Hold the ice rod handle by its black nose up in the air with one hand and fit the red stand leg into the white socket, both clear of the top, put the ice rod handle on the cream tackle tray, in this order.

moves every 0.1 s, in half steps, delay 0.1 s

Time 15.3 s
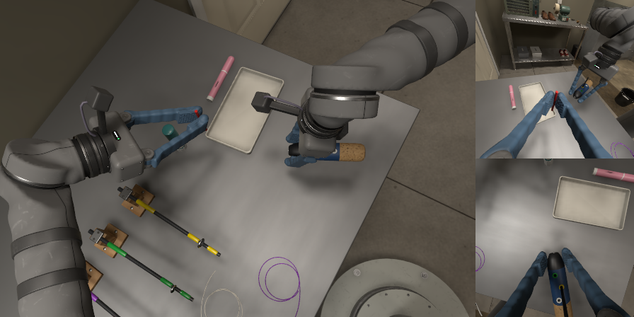C569 R498670312477597507513496599030e589612344 L462639317574547548556498417003e448608209

R458460554496572492500 L500498500
R455468554499578494500 L504496501
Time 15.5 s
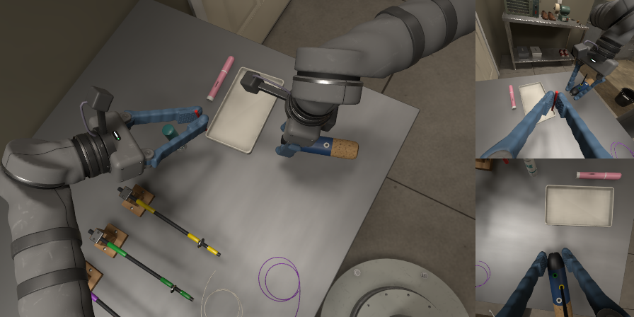C569 R495666316480598509530497595030e586609343 L462639317574547548556498417003e448608209

R453472557501580496500 L511492502
R452478559502580497500 L518488505
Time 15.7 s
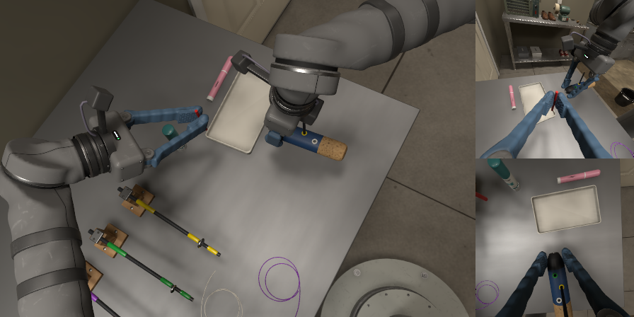C569 R491663321485598512550497586030e581607341 L462639317574547548556498417003e448607209

R451480561504580498500e437464468 L525486505
R452480562506580499500e437460464 L530484506
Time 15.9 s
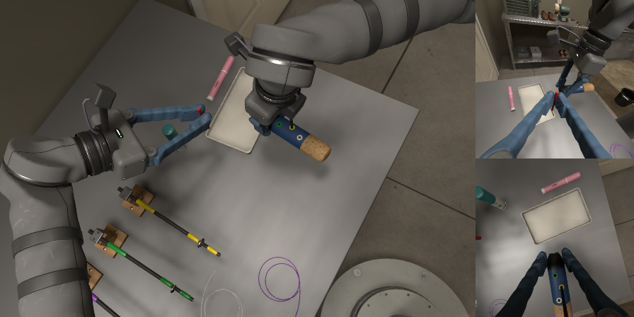C569 R487662325489598516569496573030e576605339 L464638317574547548556498417003e448607209

R452478562506578502500e437452461 L533482506
R455474559506572502500e439458458 L532482507
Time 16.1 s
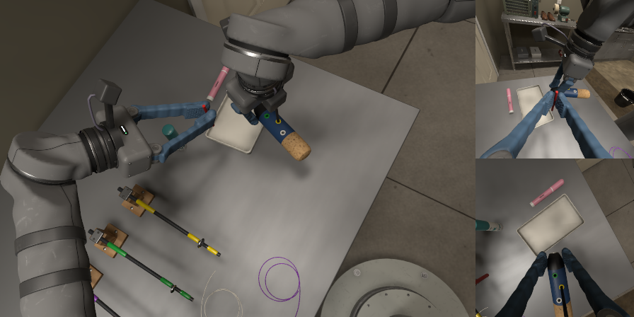C569 R483660330494598519583495555030e570601336 L466637318574548548556498417003e448607208

R458472554508562503500 L532482507
R466474542506546502500 L532482507
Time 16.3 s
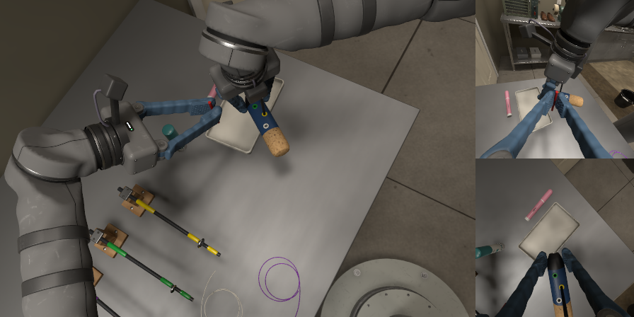C569 R479658335497598521593494537030e565598333 L469635318574548548556498417003e448607208

R475480529506530502500 L532482507
R486488517 L524486504
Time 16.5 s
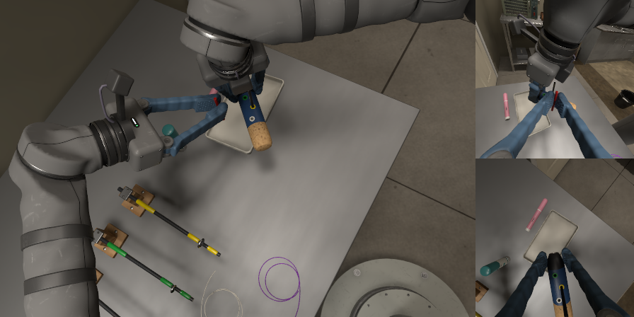C569 R477656339500597523597494524030e561595329 L471634319574547548556498417003e448607208

R494494508502508501500
hold
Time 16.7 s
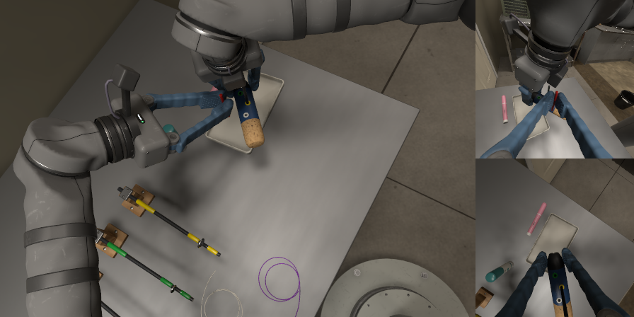C569 R476655340501597524598494520030e559594327 L473632319574548548556498417003e448606208

L500500500
hold
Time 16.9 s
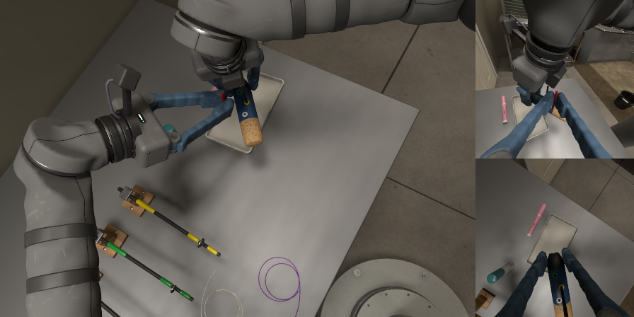C569 R475655340501597524598495519030e558594327 L474632319574547548556498417003e447606207

hold
L512510508
L521518515502500501500
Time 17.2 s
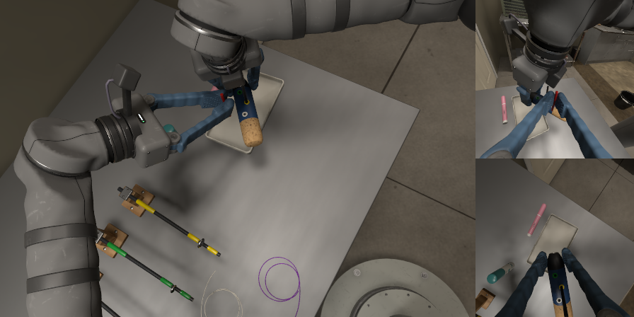C569 R475655340501597524598495519030e558594327 L474632319574547548556498417003e447606207

L529522518
L527522517
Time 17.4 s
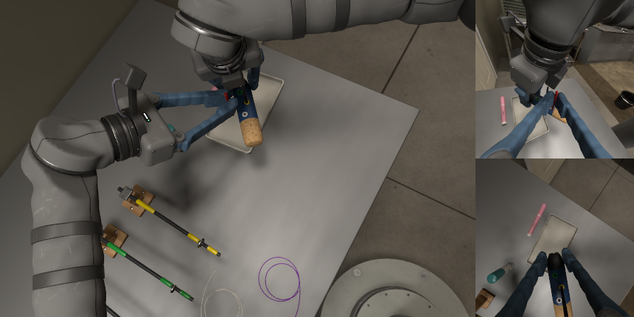C569 R476655340501597524598495519030e559594327 L475634321574547548556498417003e448607208

L521520515
L515518510
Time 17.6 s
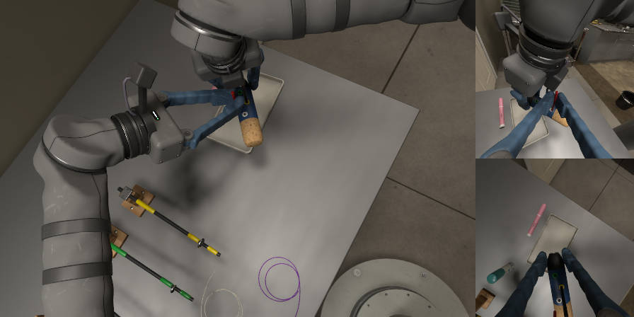C569 R476655340501597524598495519030e559594327 L478636322574547548556499417003e448608209

L508514506
L503506502
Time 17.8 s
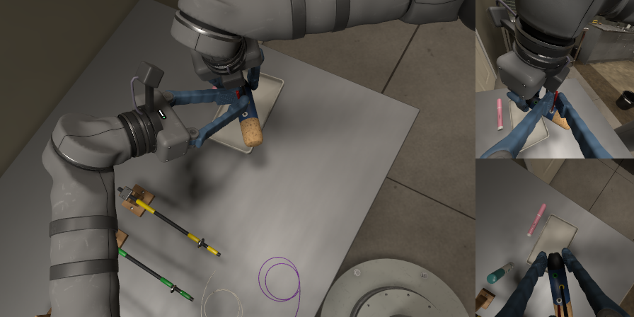C569 R476655340501597524598495519030e559594327 L479637323574547548556499417003e449609210

hold
hold
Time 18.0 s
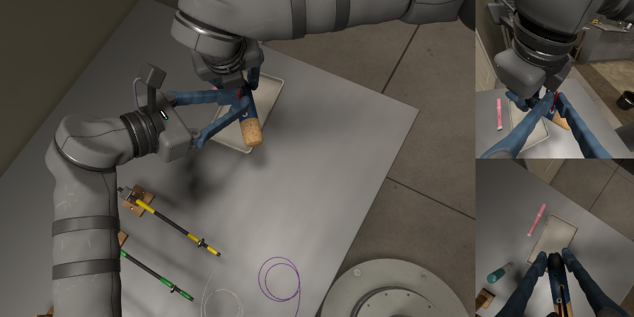C569 R475655340501597524598495519030e559594327 L479638323574547549556499417003e449610210

L500500500
hold
L500502500
L500506500499500502500
L500508500
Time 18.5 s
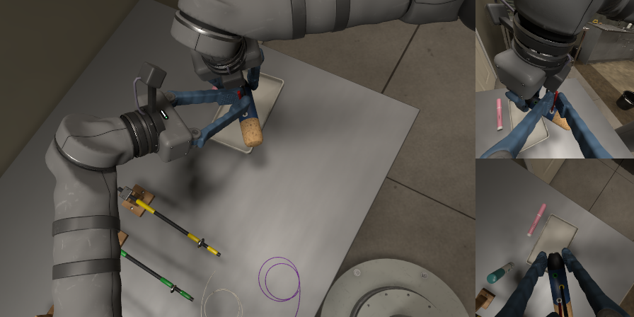C569 R476655340501597524598495519030e559594327 L479638323574547548556499417003e449610210

L500510500
L500508500
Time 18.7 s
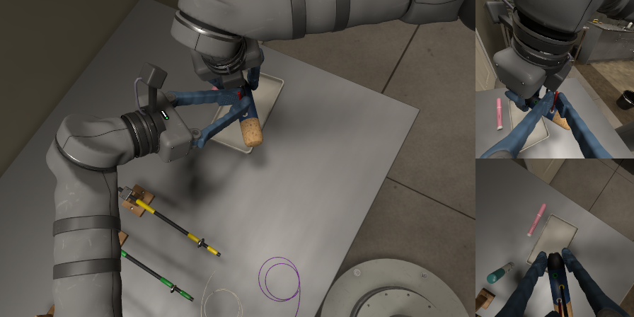C569 R476655340501597524598495519030e559594327 L479638323573548548556499417003e449610210

L500508500
L500506500
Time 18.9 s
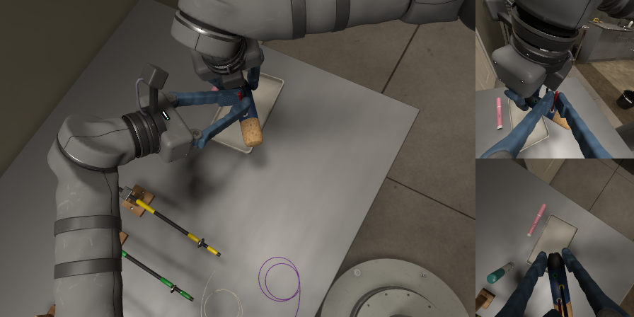C569 R476655340501597524598495519030e559594327 L479639323573548548556499417003e449610210

hold
hold
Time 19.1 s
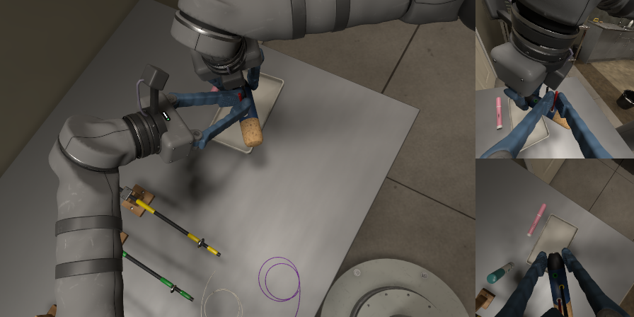C569 R476655340501597524598495519030e559594327 L479640323573548548556499417003e449610210

hold
L500500500500500500511
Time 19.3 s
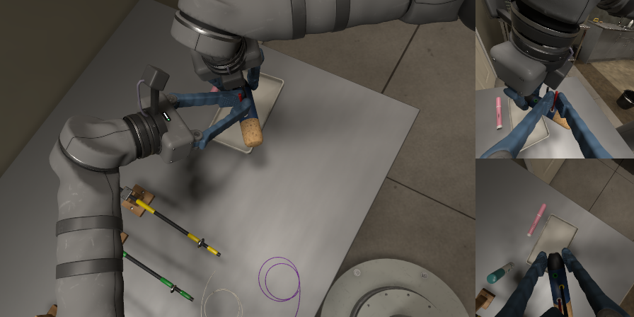C569 R475655340501597524598495519030e559594327 L479640323573548548556499417003e449611210

hold
hold
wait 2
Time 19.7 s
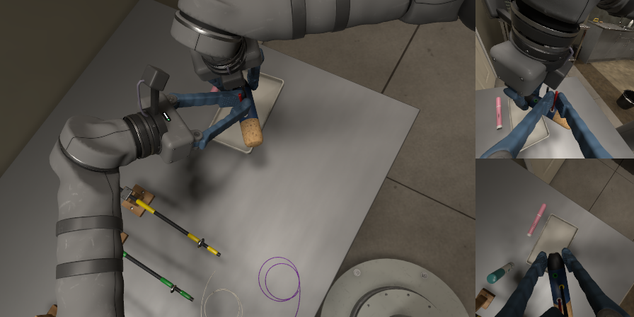C569 R475655340501597524598495519030e558594327 L479640323573548548556499417008e449611210

hold
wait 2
L482492488e494486488
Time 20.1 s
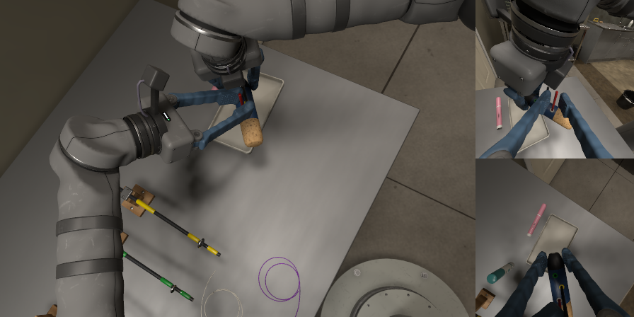C569 R475655340501597524598495519030e559594327 L479640323573548548556499417017e449611210

L462484474500500500540
L448480466493494493540
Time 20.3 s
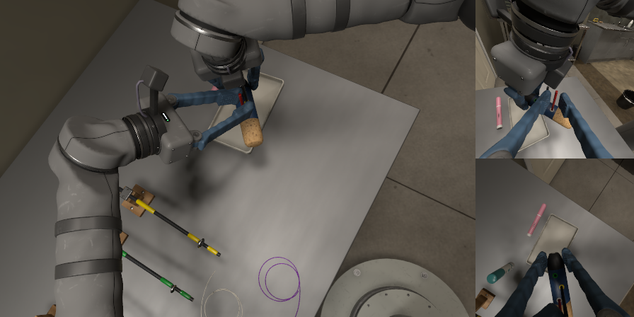C569 R476655340501597524598495519030e559594327 L478639322573548548556499417017e449610210

L449486468485488480540
L460496473472482466540
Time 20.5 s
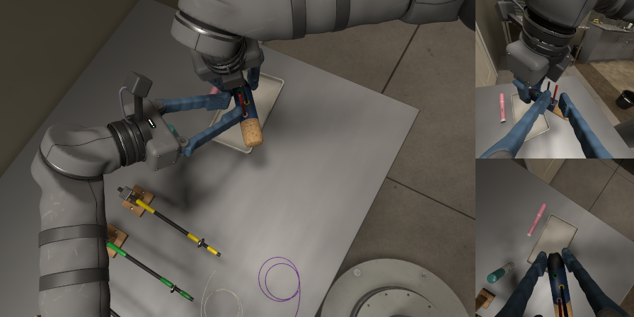C569 R475655340501597524598495519030e559594327 L474638319573548549557496418017e448608207

L470504480466478455540
L479510485459476447540
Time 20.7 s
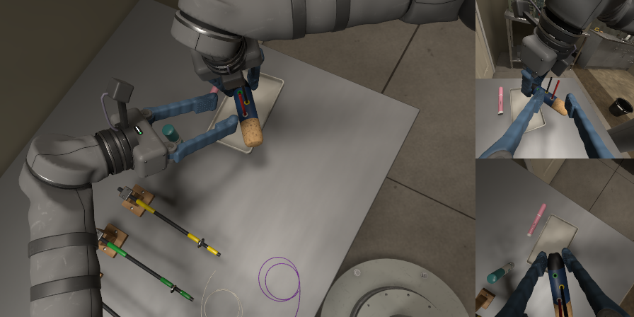C569 R475655340501597524598495519030e559594327 L470637317575544549560484422056e447608206

L484514489455476442540
L488516492452478440540
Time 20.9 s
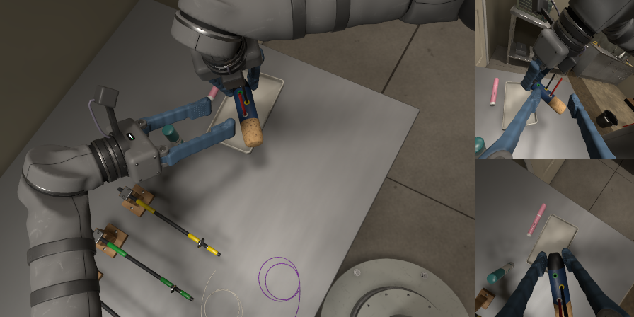C569 R476655340501597524598495519030e559594327 L469638316578538550562466429058e447610205

L492516494450478439540
L495518497449482440523
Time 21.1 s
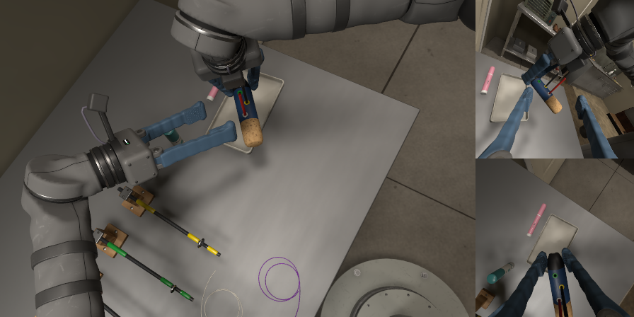C569 R476655340501597524598495519030e559594327 L468639315581531550558447439097e448613206

L497518498449484440500
L500518500447486439500
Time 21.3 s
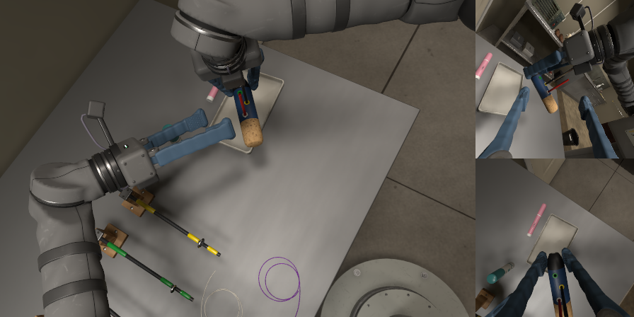C569 R476655340501597524598495519030e559594327 L467641315583525550551429451111e449615207

L503516502447488439500
L506516502449492440500
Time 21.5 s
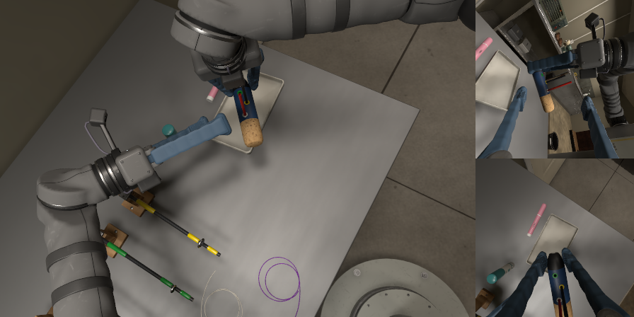C569 R475655340501597524598495519030e558594327 L467642315585518550539415464112e450618209

L508514506451496444500
L513512506455498449500
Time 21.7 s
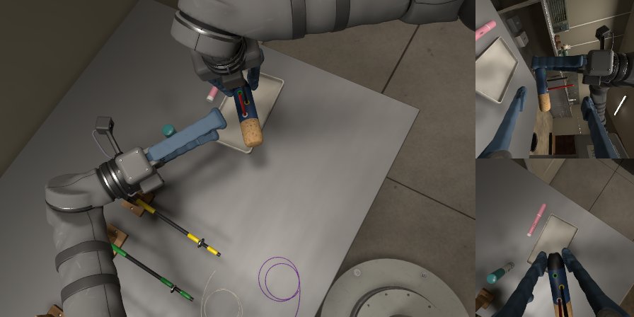C569 R475655340501597524598495519030e558594327 L468643315586510550524405478112e452620210

L512506508460500456500
L509502504473500469500
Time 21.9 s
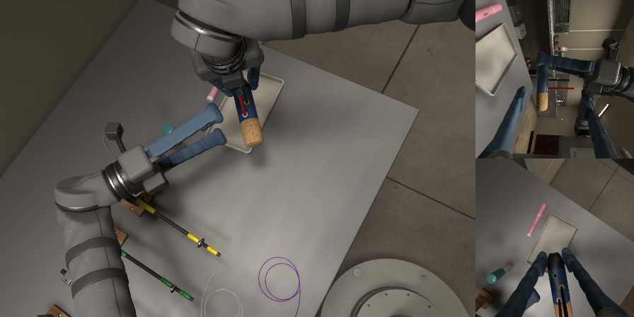C569 R476655340501597524598495519030e558594327 L469644316587504550510401491112e453622213

hold
hold
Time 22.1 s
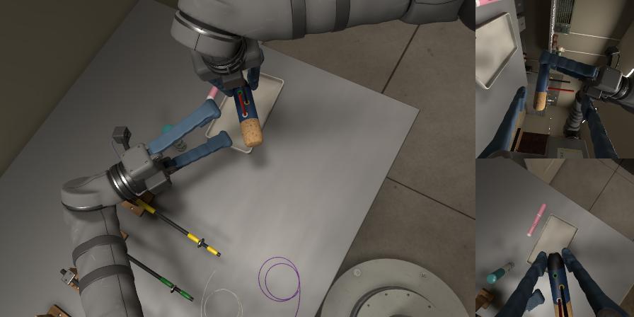C569 R475655340501597524598495519030e558594327 L469644316587500549501400499112e455624215

L500500500
hold
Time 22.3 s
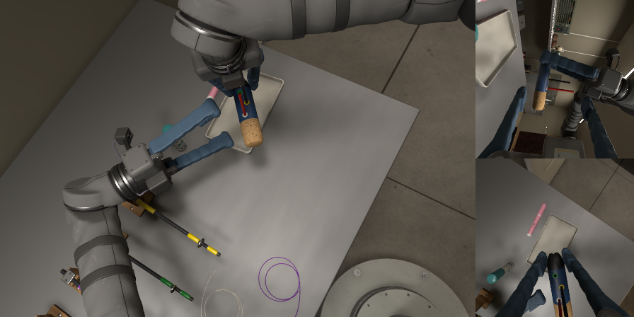C569 R475655340501597524598495519030e558594327 L469645316587500549500400500112e455624215

hold
L519500511497500501495
L536500522
L548500529497500501500
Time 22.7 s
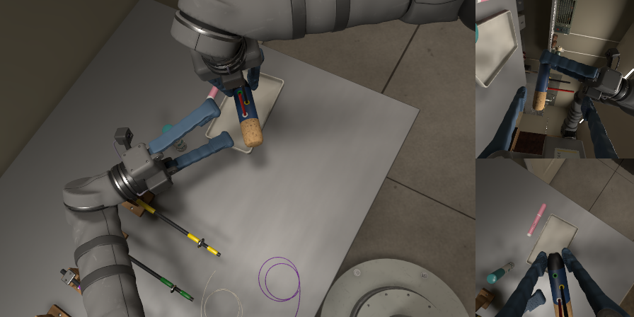C569 R475655340501597524598495519030e559594327 L470645316587500549500400500112e455624215

L547500527497500501500
L540500523
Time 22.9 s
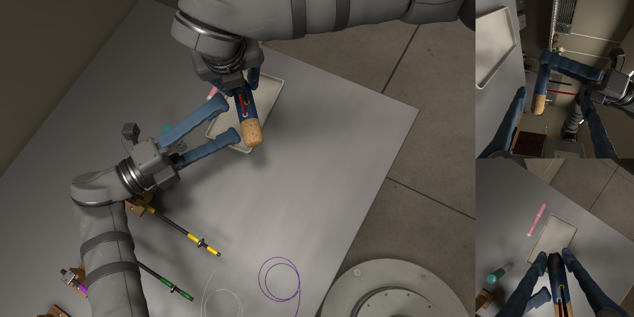C569 R476655340501597524598495519030e559594327 L474645319587501549500400501112e455625215

L532502517
L521502512
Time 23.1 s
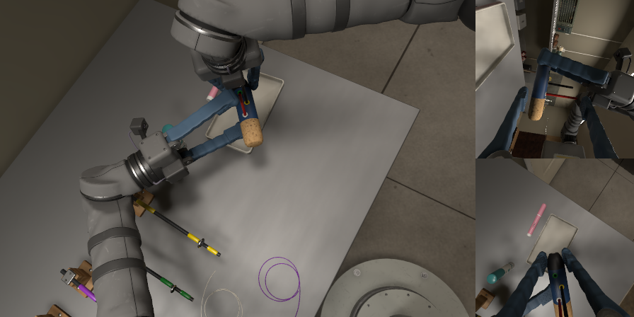C569 R476655340501597524598495519030e559594327 L477645321587501549500400502107e456625215

hold
L503500502
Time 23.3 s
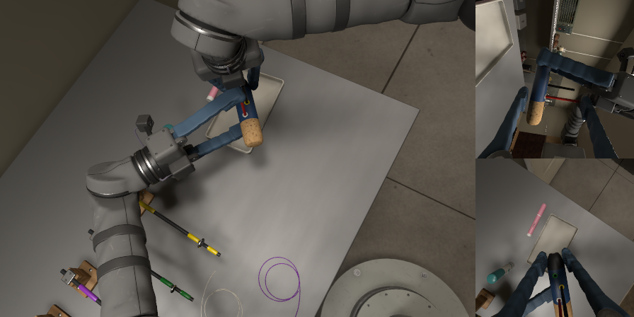C569 R476655340501597524598495519030e558594327 L479645322587501549500400502107e456626215

L500500500500500500490
L500500500
